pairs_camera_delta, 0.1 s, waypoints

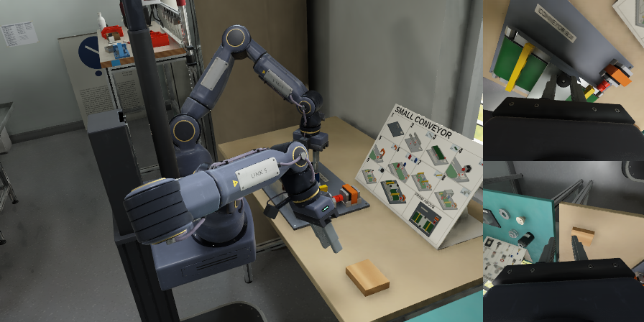R 200 186 885, 46 86 23, -37 -5 93, 32. L 239 12 1361, 10 88 47, 76 24 -60, 26. Base. Camera 789, -11 -87 -47

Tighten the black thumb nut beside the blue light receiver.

R: position x=+0 y=+0 z=+0 | L: position x=+0 y=+0 z=+0 rotation rx=+3.9 ry=+34.3 rz=+18.1 grip=-26 | base forward=+0 left=+0 turn_left=+0.0
